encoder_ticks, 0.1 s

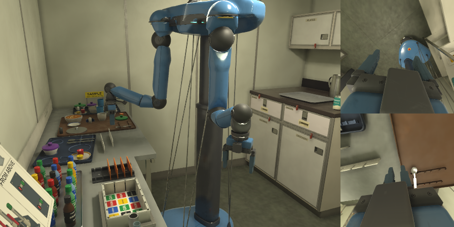R joints 52 -2 112 1 -110 -26, 288 -477 946, 1 0 -100, -43 -90 -1, 20. L joints 55 -8 121 0 -113 -35, 246 453 960, 0 0 -100, 34 -94 0, 94. Torso joints 795. Base. Camera 1083 988 1445, -64 -72 -26, -75 67 -1
2638,2020,3328,2056,801,1747,20,2674,1951,3427,2048,764,1650,94,795,0,0,2048

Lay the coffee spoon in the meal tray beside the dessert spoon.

2724,1985,3356,2048,804,1641,26,2673,1951,3428,2048,764,1651,94,795,0,0,2048
